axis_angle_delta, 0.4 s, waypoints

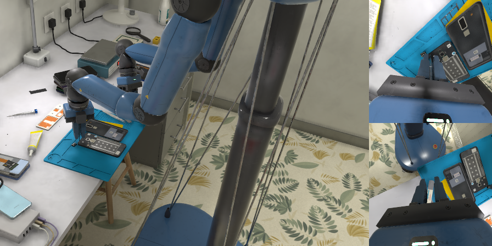R 349 -146 69, -34 33 -88, 25 93 26, 22. L 462 64 48, 0 0 -100, -74 -67 0, 12. Base. Camera -130 1092 989, 17 -79 -59, -94 -30 13

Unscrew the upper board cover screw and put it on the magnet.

right position: 0.0 0.0 0.0
left position: 0.0 0.0 -0.1; rotation: 0.00 0.00 -1.00 51.4
base: 0.0 0.0 0.0
